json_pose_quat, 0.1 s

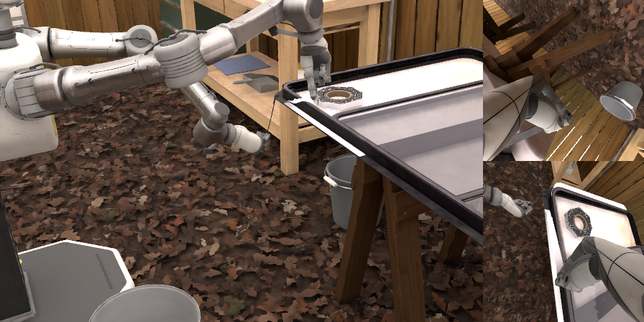R 756 -437 919, -17 -38 -91, 70 61 -38, 0, tips 17 41 135, 18 53 135, 7 49 68, -12 46 60. L 773 -95 643, 80 56 -21, -47 81 35, 0, tips 17 -41 135, 18 -56 136, 7 -48 68, -11 -47 60. Camera -8 -1660 1472, 36 81 -46, 90 -43 -5
{"right": {"position": [0.756, -0.437, 0.919], "rotation": [0.000, -0.388, -0.897, 0.214], "gripper": 0.000, "thumb": [0.017, 0.041, 0.135], "index": [0.018, 0.053, 0.135], "middle": [0.007, 0.049, 0.068], "ring": [-0.012, 0.046, 0.060]}, "left": {"position": [0.773, -0.095, 0.643], "rotation": [0.553, -0.094, 0.773, 0.296], "gripper": 0.000, "thumb": [0.017, -0.041, 0.135], "index": [0.018, -0.056, 0.136], "middle": [0.007, -0.048, 0.068], "ring": [-0.011, -0.047, 0.060]}}

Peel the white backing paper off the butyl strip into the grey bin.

{"right": {"position": [0.756, -0.439, 0.919], "rotation": [0.002, -0.392, -0.895, 0.214], "gripper": 0.001, "thumb": [0.023, 0.083, 0.114], "index": [0.026, 0.017, 0.112], "middle": [0.007, 0.048, 0.068]}, "left": {"thumb": [0.022, -0.079, 0.115], "index": [0.026, -0.017, 0.113], "ring": [-0.011, -0.046, 0.060]}}
